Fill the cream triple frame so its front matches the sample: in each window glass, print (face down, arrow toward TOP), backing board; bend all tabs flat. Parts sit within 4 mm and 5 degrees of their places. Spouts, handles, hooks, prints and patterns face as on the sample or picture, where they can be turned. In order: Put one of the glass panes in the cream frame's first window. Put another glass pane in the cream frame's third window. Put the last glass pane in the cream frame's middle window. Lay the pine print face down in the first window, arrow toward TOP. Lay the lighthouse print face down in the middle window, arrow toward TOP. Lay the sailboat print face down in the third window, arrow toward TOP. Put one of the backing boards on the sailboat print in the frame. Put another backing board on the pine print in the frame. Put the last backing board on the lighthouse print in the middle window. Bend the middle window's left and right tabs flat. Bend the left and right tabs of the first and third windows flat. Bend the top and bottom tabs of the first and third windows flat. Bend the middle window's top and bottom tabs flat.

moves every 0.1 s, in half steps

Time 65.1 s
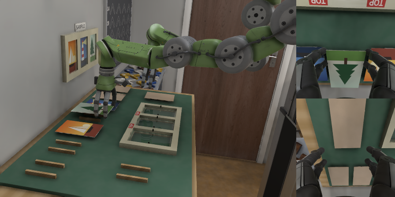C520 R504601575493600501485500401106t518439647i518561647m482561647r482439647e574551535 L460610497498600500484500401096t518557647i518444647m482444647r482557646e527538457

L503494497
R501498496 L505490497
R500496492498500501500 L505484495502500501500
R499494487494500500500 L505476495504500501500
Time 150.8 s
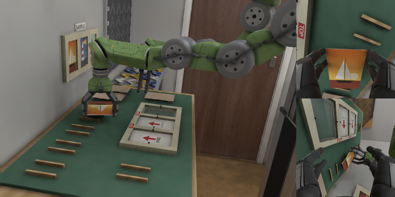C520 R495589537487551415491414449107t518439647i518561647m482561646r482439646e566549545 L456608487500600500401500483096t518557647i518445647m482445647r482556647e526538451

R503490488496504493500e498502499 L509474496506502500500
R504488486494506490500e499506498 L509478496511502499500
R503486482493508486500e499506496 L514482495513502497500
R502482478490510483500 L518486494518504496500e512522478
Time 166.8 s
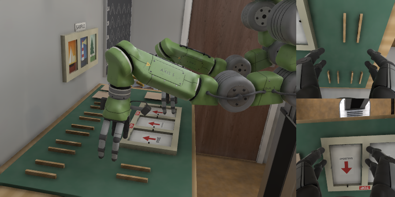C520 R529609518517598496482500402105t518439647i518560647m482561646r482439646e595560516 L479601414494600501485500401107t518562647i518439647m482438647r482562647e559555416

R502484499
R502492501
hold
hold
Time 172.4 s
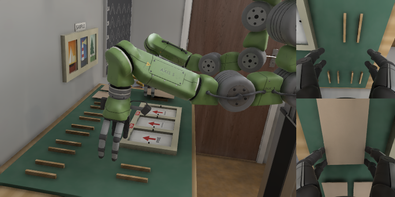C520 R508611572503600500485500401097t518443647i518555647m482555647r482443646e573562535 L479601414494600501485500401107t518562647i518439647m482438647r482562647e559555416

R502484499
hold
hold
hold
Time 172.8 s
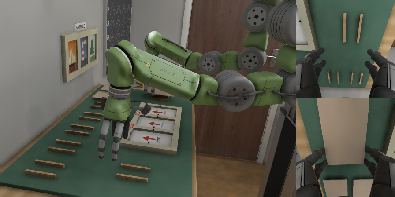C520 R508610572503600500485500401097t518443647i518555647m482555647r482443646e573561535 L479601414494600501485500401107t518562647i518439647m482438647r482562647e559555416

R502494501
R501488498
R502480494
R501476488
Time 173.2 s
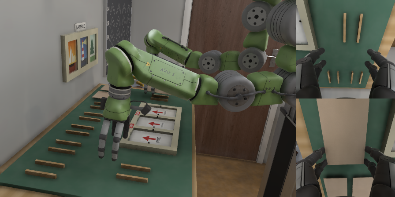C520 R508607571503600500485500401097t518443647i518555647m482555647r482443646e573560535 L479601414494600501485500401107t518562647i518439647m482438647r482562647e559555416

R500482477
R500488467
R499494456499500502500
R498498446501502502500
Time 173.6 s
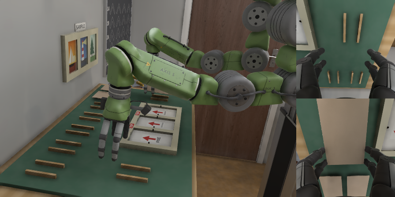C520 R507605564502600500484500401097t518443647i518555647m482555647r482443646e574559532 L479601414494600501485500401107t518562647i518439647m482438647r482562647e559555416

R497500433501502502500
R497500425499500502500
R497500417499500504500
R497500410
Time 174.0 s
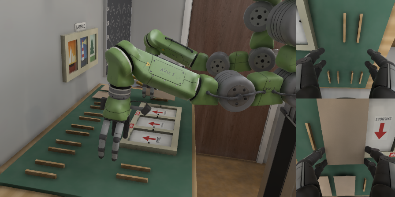C520 R506605547500600501484501401097t518443647i518555647m482555647r482443646e578560525 L479601414494600501485500401107t518562647i518439647m482438647r482562647e559555416

R496500412499500502500
R495500416499500504500
R496500427
R498500437
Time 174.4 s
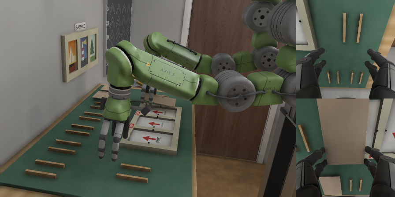C520 R505606532498600501484501401097t518443647i518555647m482555647r482443646e581560519 L479601414494600501485500401107t518562647i518439647m482438647r482562647e559555416

R499502450499502504500
R500508459498502506500
R501510471498500506500
R501508482
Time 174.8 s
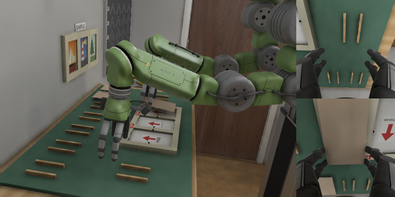C520 R504607522494600501483500401097t518443647i518555647m482555647r482443646e583561517 L479601414494600501485500401107t518562647i518439647m482438647r482562647e559555416

R501506490499500504500
R503506497501500504500
R502504499
hold
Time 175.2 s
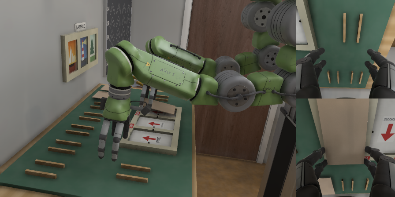C520 R504608521492600501483500401097t518443647i518555647m482555647r482443646e584563517 L479601414494600501485500401107t518562647i518439647m482438647r482562647e559555416

R502498501
hold
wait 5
R504502499502500501500
R504506499504500499500
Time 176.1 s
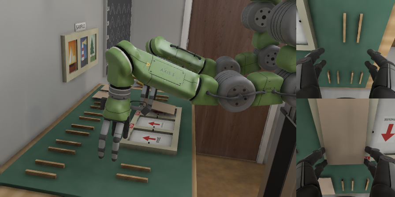C520 R504609521492600502483501401097t518443647i518555647m482555647r482443646e584563516 L479601414494600501485500401107t518562647i518439647m482438647r482562647e559555416

R504508499506500500500
R504508499506500500500
R506510500
R508510500
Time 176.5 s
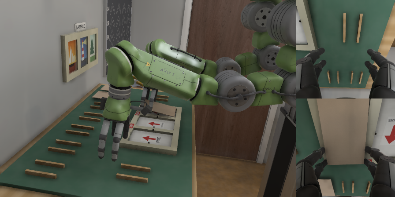C520 R505611521493600506483504402097t518443647i518555647m482555647r482443646e585564516 L479601414494600501485500401107t518562647i518439647m482438647r482562647e559555416

R508508500
R508506500
hold
hold
R502500499
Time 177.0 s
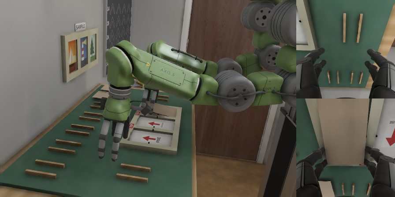C520 R506612521493600505483504402097t518443647i518555647m482555647r482443646e586564516 L479601414494600501485500401107t518562647i518439647m482438647r482562647e559555416

R503500497
hold
R502500499
R502502499498500501500
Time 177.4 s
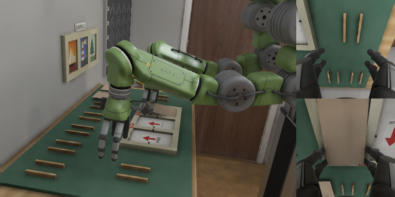C520 R506612521493600505483504402096t518442647i518555647m482555647r482443646e586564516 L479601414494600501485500401107t518562647i518439647m482438647r482562647e559555416

R502502501496500501500
R502502501496500501500
Rt500503500i500496500m500495500r500507501
Rt500501500i500498500m500498500r500502500
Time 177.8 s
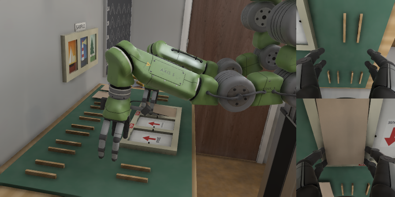C520 R506613521492600502483501401097t518442647i518555647m482555646r482443646e587565516 L479601414494600501485500401107t518562647i518439647m482438647r482562647e559555416

R502500499500500500500t500499500i500501500m500501500r500499500
Rt500499500i500501500m500501500r500499500
Rt500498500i500502500m500502500r500499500
R502500501t500498500i500503500m500503500r500498500
Rt500497500i500504500m500504500r500497500
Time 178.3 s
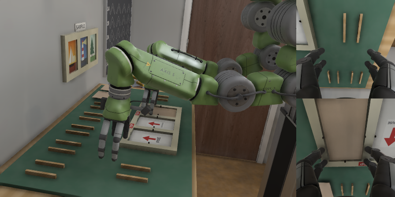C520 R506613521492600502483501401101t518439647i518557647m482558647r482440646e587565516 L479601414493600501485500401107t518562647i518439647m482438647r482562647e559555416

Rt500498500i500505500
hold
Ri500503500
R502498501
R502494501
R502488501
